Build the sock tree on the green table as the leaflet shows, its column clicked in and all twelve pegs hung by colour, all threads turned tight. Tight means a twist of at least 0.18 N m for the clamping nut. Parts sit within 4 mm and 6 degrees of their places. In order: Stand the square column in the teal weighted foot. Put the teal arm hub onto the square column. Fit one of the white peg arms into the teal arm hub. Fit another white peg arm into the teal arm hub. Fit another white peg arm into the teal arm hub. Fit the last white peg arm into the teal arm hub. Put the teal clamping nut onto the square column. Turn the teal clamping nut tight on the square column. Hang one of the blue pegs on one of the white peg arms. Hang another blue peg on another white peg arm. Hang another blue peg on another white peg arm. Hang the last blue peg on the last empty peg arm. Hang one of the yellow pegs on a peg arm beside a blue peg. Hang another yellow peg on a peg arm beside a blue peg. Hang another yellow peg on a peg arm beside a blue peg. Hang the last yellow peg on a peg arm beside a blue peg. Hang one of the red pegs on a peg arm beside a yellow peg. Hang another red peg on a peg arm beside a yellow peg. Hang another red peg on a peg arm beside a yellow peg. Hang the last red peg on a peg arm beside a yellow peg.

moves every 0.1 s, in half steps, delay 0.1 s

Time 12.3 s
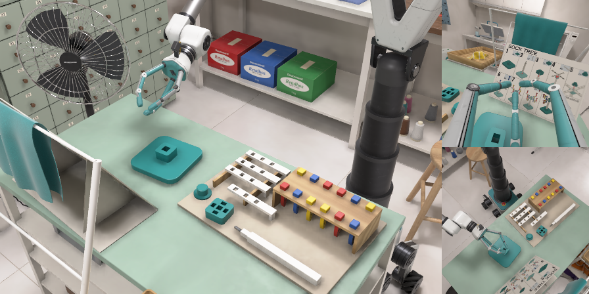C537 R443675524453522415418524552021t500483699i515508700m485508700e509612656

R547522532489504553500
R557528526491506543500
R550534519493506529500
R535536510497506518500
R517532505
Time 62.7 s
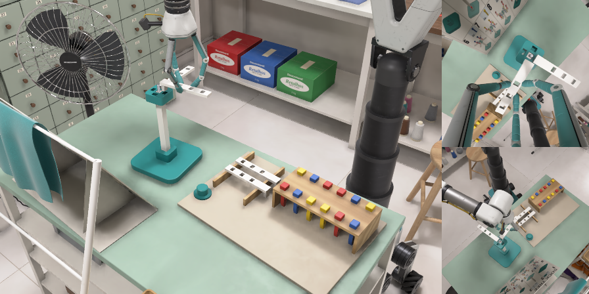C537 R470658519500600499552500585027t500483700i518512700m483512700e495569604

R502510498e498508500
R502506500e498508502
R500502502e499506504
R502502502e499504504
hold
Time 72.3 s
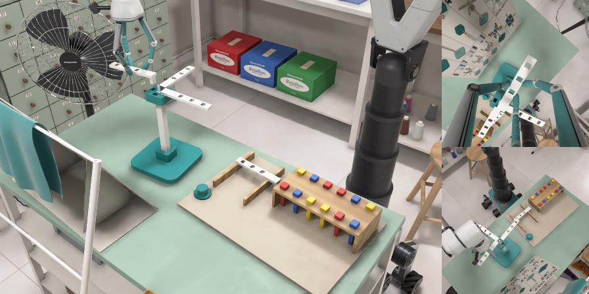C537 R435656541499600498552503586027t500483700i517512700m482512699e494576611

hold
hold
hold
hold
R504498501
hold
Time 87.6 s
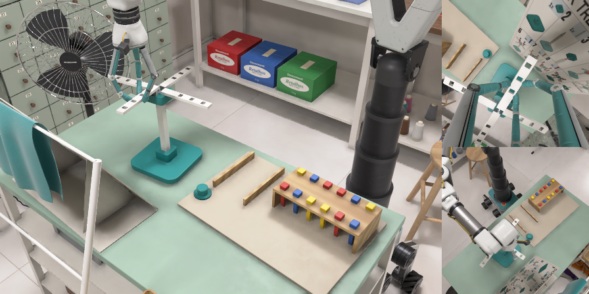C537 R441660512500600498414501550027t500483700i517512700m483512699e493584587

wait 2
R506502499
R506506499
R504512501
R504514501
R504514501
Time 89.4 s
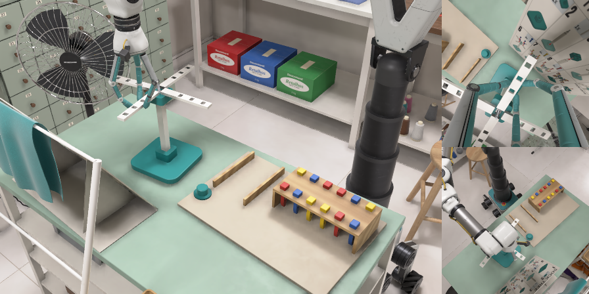C537 R441664512500600498414501550031t500480700i519513700m482513700e493586587

R502496502t500498500i502501500m497501500
R502494502t500492500i505502500m494502500
R500490502t500494500i504501500
R502470502i502500500m498500500
R504446501t500501500i500499500m501499500
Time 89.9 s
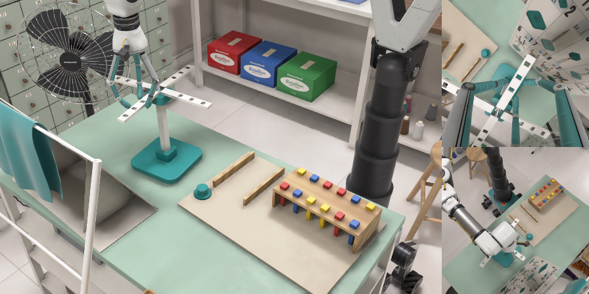C537 R440663512500600498414501550043t500473700i524515700m476515699e493585587

R504420501t500501500i499499500e506466491
R506402501m501499500e507456485
R504404499
R504414501
R504442501
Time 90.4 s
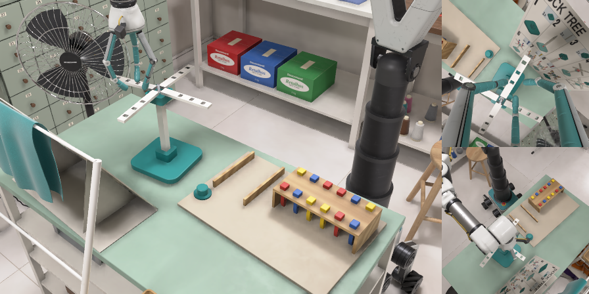C537 R440647512500600498414501550040t500474700i523514700m477513699e494578586

hold
hold
hold
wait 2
R511496496500498500500
R532494477500486498500
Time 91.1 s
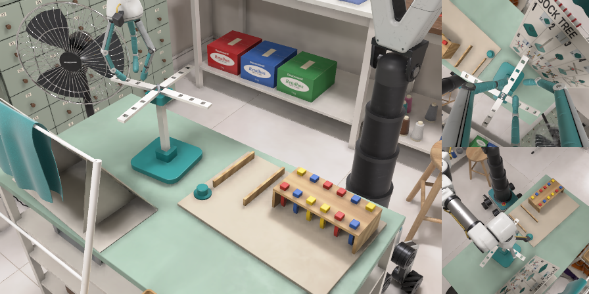C537 R440643512500600498414501550040t500474700i523514700m477513699e495576585

R572488447500464498500
R620482415500440500500
R664478396502420500500
R686474395502410502500
R679476413502416502500
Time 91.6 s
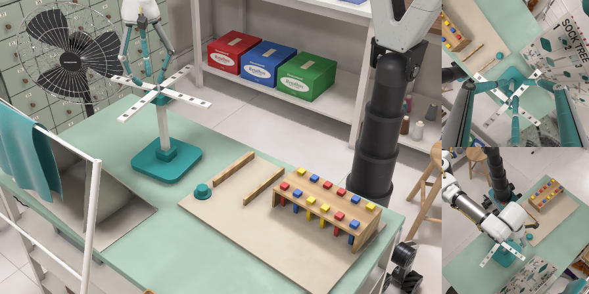C537 R458641500501600499402501521040t500474700i523514700m477513699e496573581

R642480439502434500500
R591486467502458500500
hold
hold
hold
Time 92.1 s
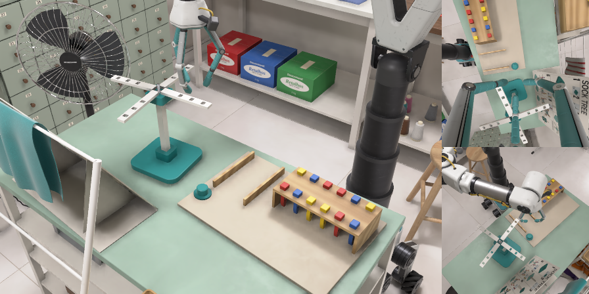C537 R479638490499600500401499486040t500474700i523514700m477513699e498571577

hold
R504522501t500496500i503501500m497502500
R504550499i504502500m496502500
R504592499t500496500
R504624499498500500500
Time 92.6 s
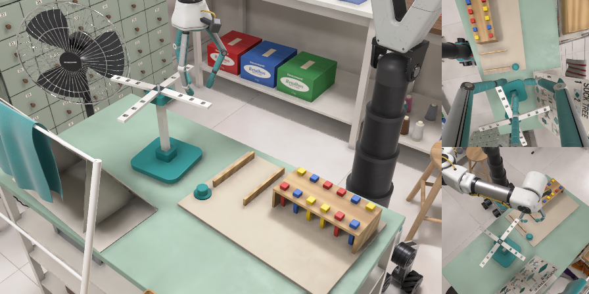C537 R479642490500600500401500485047t500470700i526515700m474515699e497574577

R504648501
R504658501
R504662501
R506666499e495578491
R506666499e499580484
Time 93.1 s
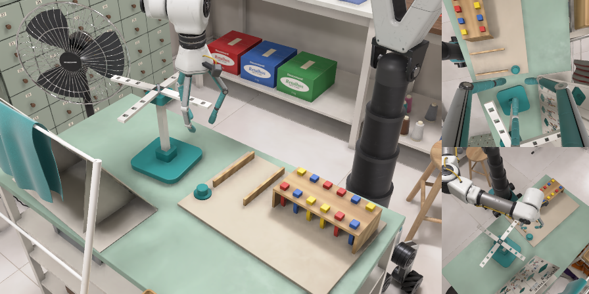C537 R479671490500600500401500485049t500469700i527516700m473515699e495589577

R504664499e503580482
R504656501e505582481
R504642501e508580479
R506616501e509566485
R504588501e508552487
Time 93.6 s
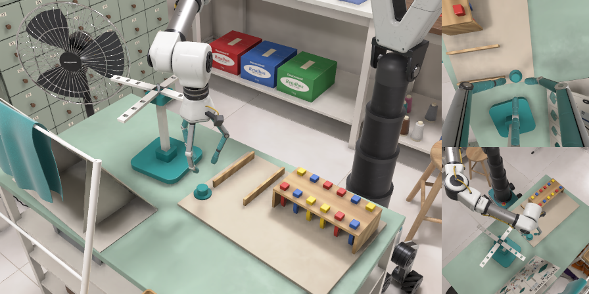C537 R480701490500600500401500485049t500469700i527516700m473515699e496603573

R504554501498500500500e505534493
R504528501
hold
hold
hold
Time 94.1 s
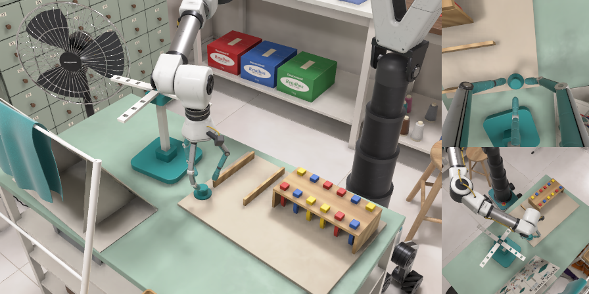C537 R480711490501600499401501485049t500469700i527516700m473515699e496607572

hold
R502526500502502500500t500506500i495497500m504498500
R500550502502506502500
R500558502t500506500m504498500
R500542502t500506500i495497500m504498500
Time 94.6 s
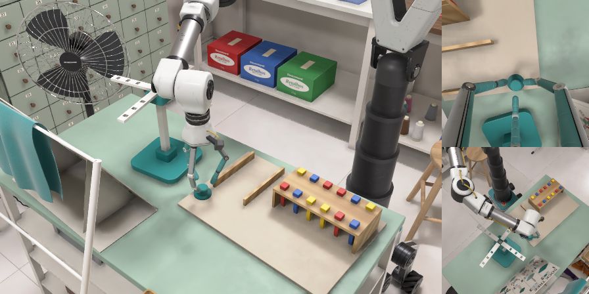C537 R480717490500600500401500487039t500475700i522513700m477513699e497610571

Rt500506500i495497500m504498500
R504506501t500506500m504498500
Rt500506500i495497500m504498500
Rt500501499i500500499m504497500
Rt500505498i495497498m504497499
Rt500513496i486491495m513492495
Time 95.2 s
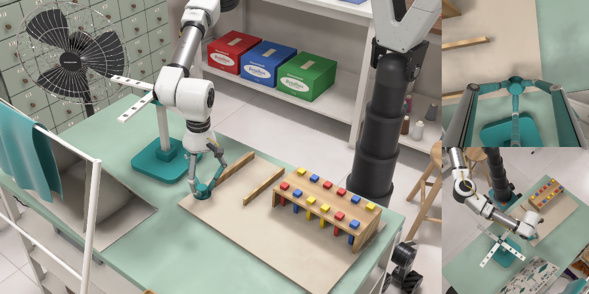C537 R479719490500600500401500488029t500481700i518511700m481511700e498611570

Rt500520493i477486491m521487491
Rt500515495i481488493m518490493
hold
R504492501m517489493
R502470500i481489493
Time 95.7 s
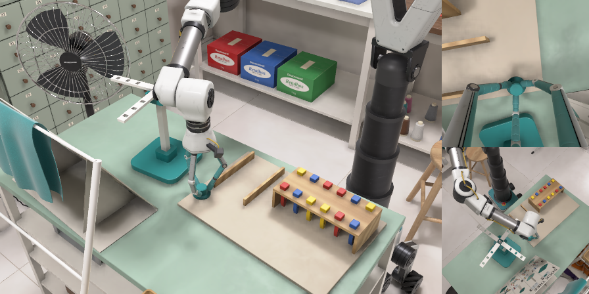C537 R479720490500600500401500487025t500484699i517510699m483511699e498611570

R502438500
R502396502
R499364504
R496340510500498500500
R493328515500494498500
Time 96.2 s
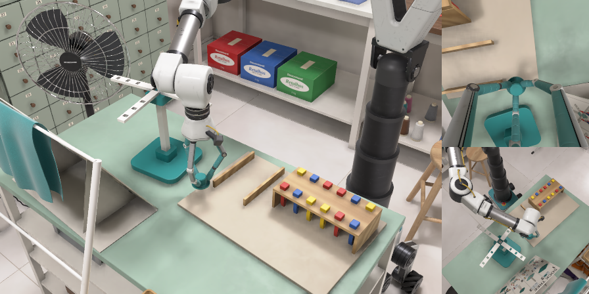C537 R479704490500600500401500487025t500484699i517510699m483511699e495602575

R488322524500484498500e489414541
R483320532500474498500t500514496i480488493m519488493e492414545
R475324542502464500500t500513496i481489493m518489493
R467330553502458500500
R456338568502456500500
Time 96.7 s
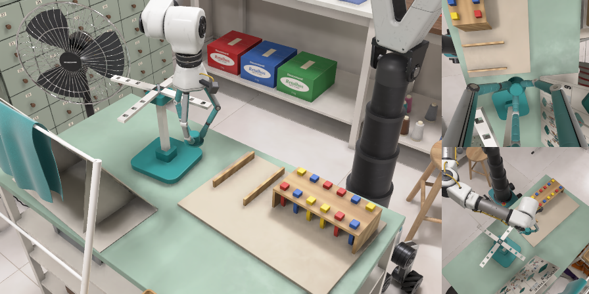C537 R475671495500600499404500474025t500483699i517510699m483511699e493585584

R448348582502454500500t500516495i479488492m520488492
R437362597502454500500t500513496i481490493m518489493
R429380610502454500500
R419410620500456500500t500514495i480489492m519489492
R416446624502458498500e502490582
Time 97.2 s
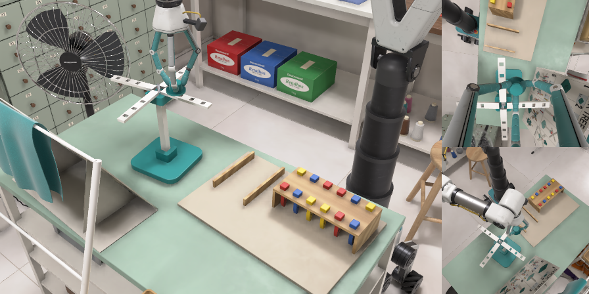C537 R463644512500600500416499446025t500483699i516510699m483511699e493576599

R432504602502466500500
R454550569502476500500t500513496i481489493m518489493
R480570537502486500500
R493564515
R501542504
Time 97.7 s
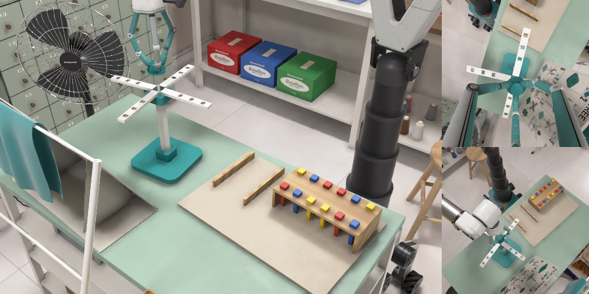C537 R452648529500600500427500431025t500484699i516510699m483511699e493580608

R504524501
hold
hold
hold
hold
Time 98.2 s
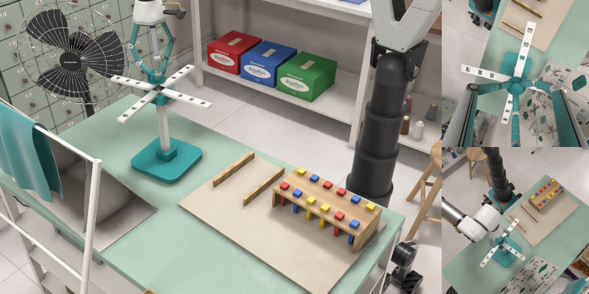C537 R452652529500600500428500431025t500484699i516510699m483511699e493581608

hold
R506504501498500498500
R506510501499500496500
R506512503
R506510501498500498500
R504508501
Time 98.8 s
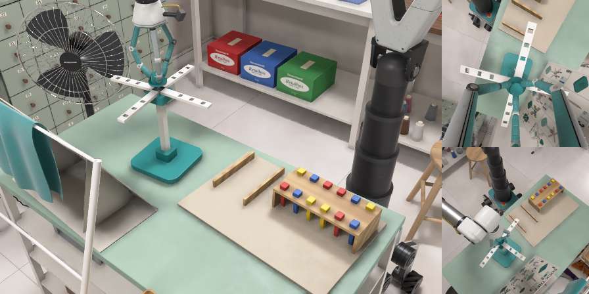C537 R452654529502600500428501431025t500484699i516510699m483511699e492582609

R506510499
R504508501
hold
hold
hold
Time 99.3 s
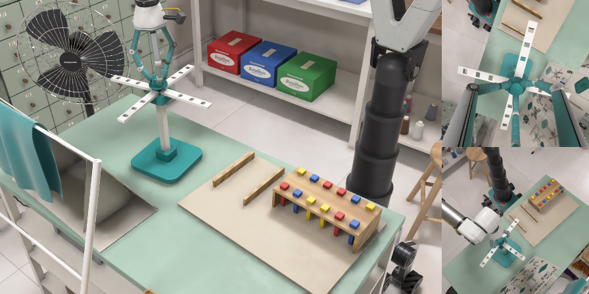C537 R452656529502600499428501431025t500484699i516510699m483511699e492583609

hold
R504500499
R504504499
R502506498502500502500
R500506498501508504500
R500504498501546504500
R502502498501590504500e500496498
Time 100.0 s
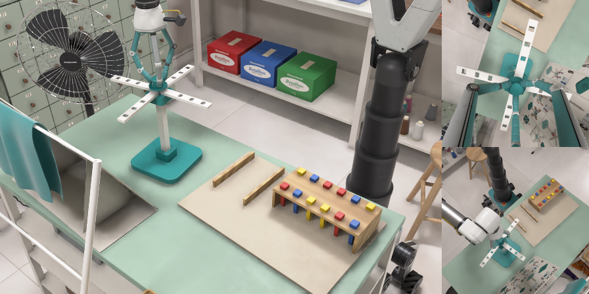C537 R452657529501600500427501432025t500483699i517510699m483511699e492584609

R502498498502628502500i479490492m520489492
R502498498500646502500t500516495i476489491m522488491
R500498500500654500500t500518495i473488490m524486490
R500498500500656500500t500519494i472487489m525485489e500494498
R500498502500658500500
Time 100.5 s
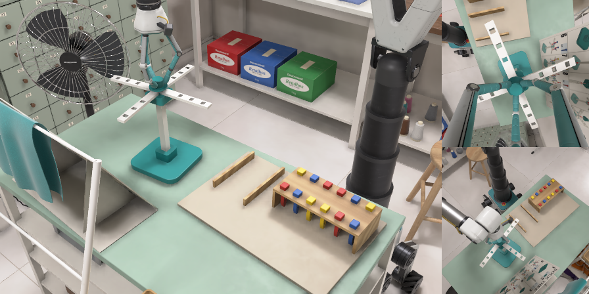C537 R452658529500600500400500509024t500483699i517509699m483511699e492582609

R502498502502658500500
R502498502502658500500
R504498503500658500500
R504498503500658500500e502494502
R504498503500656500500
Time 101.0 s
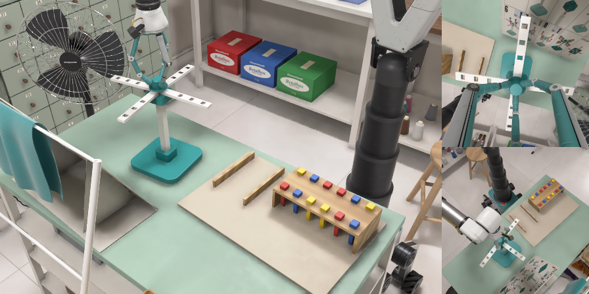C537 R452658528500600500457501590024t500483699i516509699m483510699e493581609

R504498503502656500500i472488489
R504498503502656500500
R506498503502658500500
R506498503500658500500e500496498
R506498503500658498500
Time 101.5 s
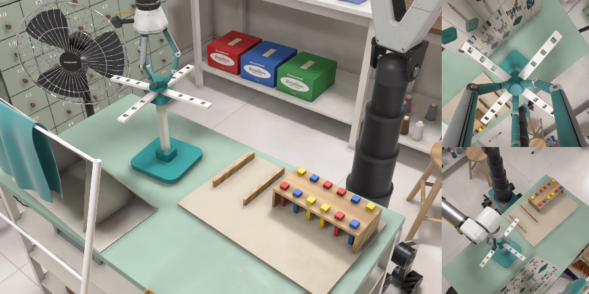C537 R452658528499600500556501583024t500483699i516509699m483510699e493580609

R506498501500656498500
R506498501500656498500e501492494
R506498501500656500500
R506498499500656500500
R506498499500658500500t500515495i476491491m522487491
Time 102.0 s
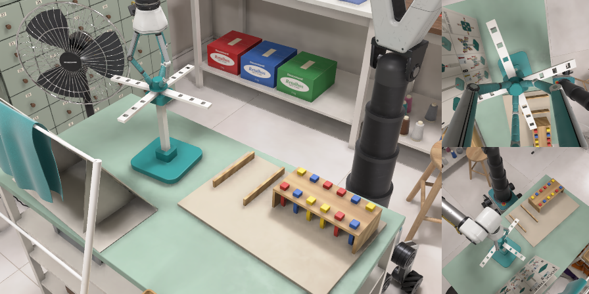C537 R451658529500600500600500494024t500483699i516509699m483510699e493578608

R506498499500658500500t500518495i474489490m525486490
R506498499500658500500t500519494i473489489m526485489e502492498
R506498499498656500500
R505498497498656500500
R505498497498656500500t500515495i476490491m522487491
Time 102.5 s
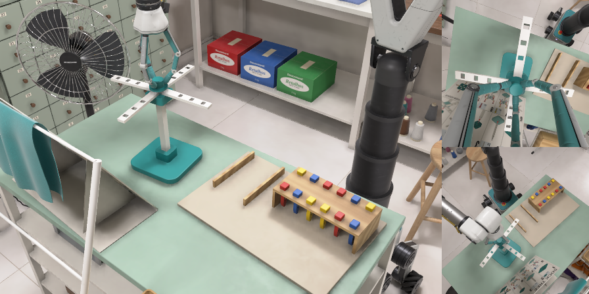C537 R452658529500600500545500411024t500483699i516510699m483510699e493576608

R503498496500650500500t500517495i474489490m525486490
R503498496500612500500t500519494i473488489m526485489
hold
R502498498
hold
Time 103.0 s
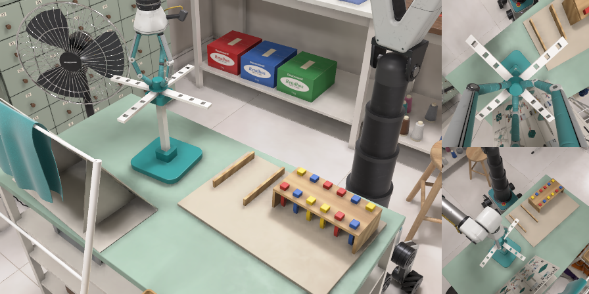C537 R452658529500600500470501405024t500483699i516510699m483510699e494575607

hold
hold
Rt500514495i479491492m520489492
R502498498500488502500t500505499i493497498m507496498
R502498498500450502500t500499500i501500500m499500500e500502502
R502498498500406500500t500499500i501501500m499501500
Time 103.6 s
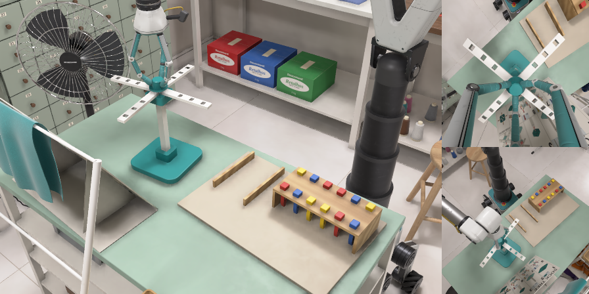C537 R452658529500600500470500405026t500482699i516510699m482510699e494575607

R502498498500370500500t500499500i502501500m499502500
R502498498500352500500t500499500i502501500m499502500
R502498500498346500500t500495500i503502500m497503500
R502498500500344500500t500495499i503501500m497502500e498512502
R504498501500344500500t500496500m498501500
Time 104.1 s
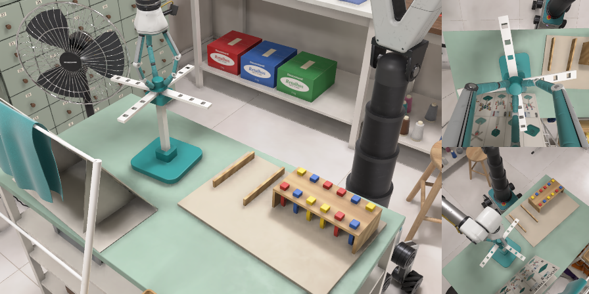C537 R452658529500600500552500415034t500477699i520512699m479513699e493577608

R504496501500344502500i502500500m500499500
R504496501500344500500m501499500
R504498501500344500500e498510500
R504498501500344500500
R504498501500344500500
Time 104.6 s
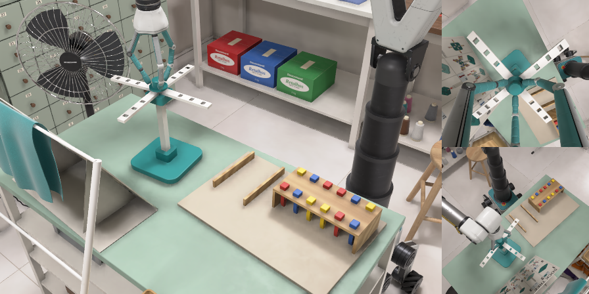C537 R452658529500600500600500501038t500474699i522512699m478512699e493578608

R504496499500344502500
R504496501500344502500
R504496501500344500500e500508502
R504498501500344500500
R504498499500344500500
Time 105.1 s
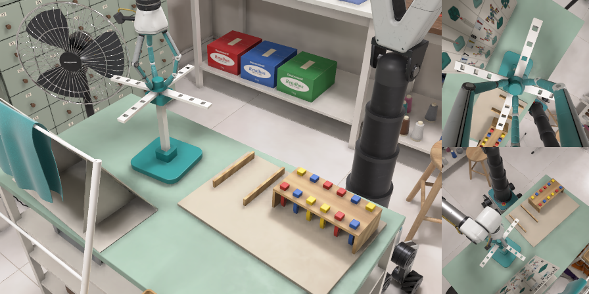C537 R452658529500600500550500586038t500474699i522512699m478512699e493580608

R504496499500342500500
R504498501500342500500
R504496501500344500500e498510500
R504496501500344500500
R504498499500344500500
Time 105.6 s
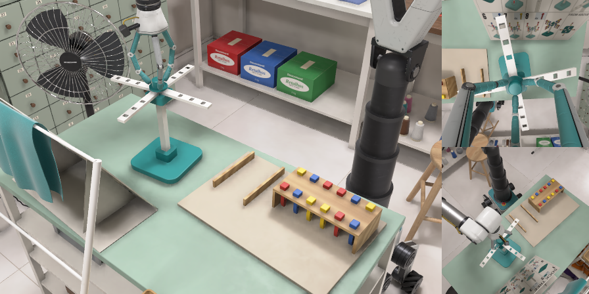C537 R452658529500600500451500587038t500474699i522512699m478512699e493581609

R504498499500344500500
R504498499500344500500e500504500
R502496500500344500500
R504496501500344500500
R504496501500344500500
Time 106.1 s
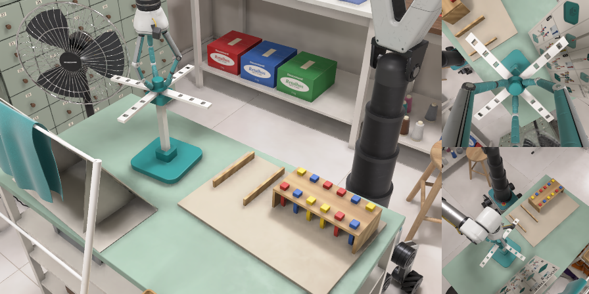C537 R452658529500600500400500503038t500474699i522512699m478512699e492582609

R504498501500350500500
R504498501500388500500
hold
hold
hold
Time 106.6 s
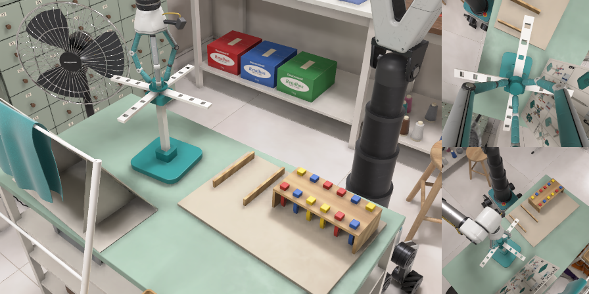C537 R452658529500600500427500432038t500474699i522512699m478512699e492584609

hold
hold
Rt500503500i498499500m502499500
Rt500505500i496498500m504498500
R504496499500502500500t500505500
Rt500505500i496498500m504498500
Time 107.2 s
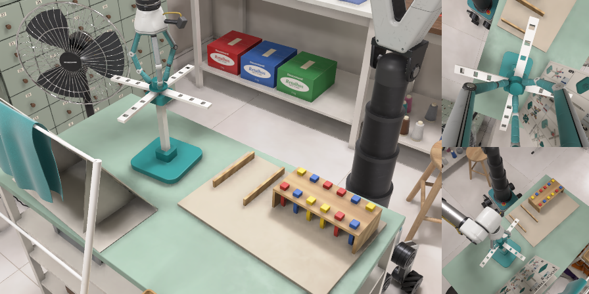C537 R452658529500600500428500430031t500478699i519511699m481511699e492584609

R504496499500504500500t500505500i496498500m504498500
R502496500500512500500t500500499i500501500m499500500
R502498500500550500500t500507497i491495497m509495497
R502498500500592500500t500515495i481490493m519489493e500494498
R504498499500628502500t500521493i473486489m526485489
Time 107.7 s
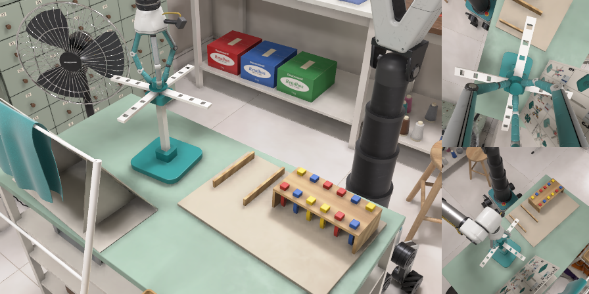C537 R452658529501600500420500440026t500481699i518509699m483510699e492584609

R504496501500646502500
R504496501500654500500m523485490
R502496500500656500500i474489490m523484490
R502496500500658500500
R504496501500656500500e500494498
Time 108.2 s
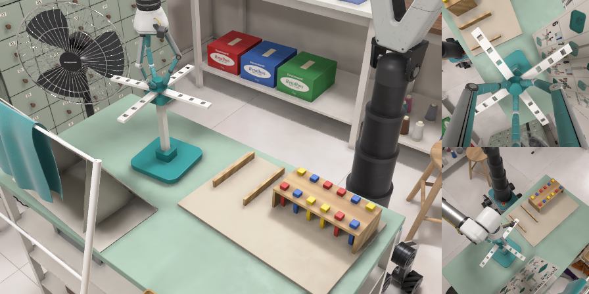C537 R452658529500600500405500531024t500482698i517508699m484510699e492582609

R504496501500658500500
R504496501500656500500
R504496501500658500500
R504496501500658500500e500496498
R504496501500658500500i473490490
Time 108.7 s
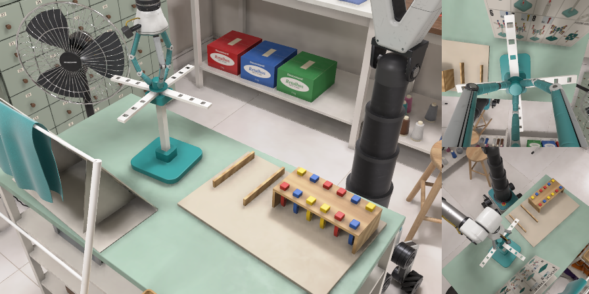C537 R452658529500600500479500598024t500482698i517508699m484510699e493581609

R504496501500656500500
R504496501500656500500e501492496
R506496501500656500500
R506496501500658500500t500518494m524484489
R506496501500658500500
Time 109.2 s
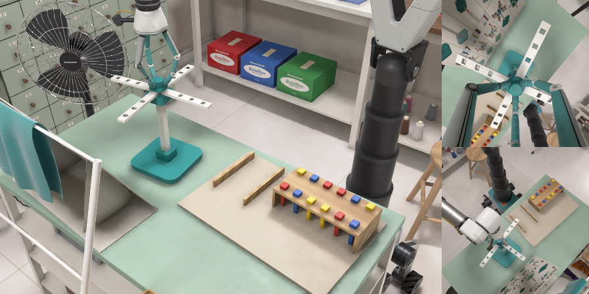C537 R452658529500600500573500568024t500482698i516509699m483510699e493579609

R506496501500658500500
R504496501500656500500e501494496
R504496499500656500500
R504496499500656500500
R504496499500658500500
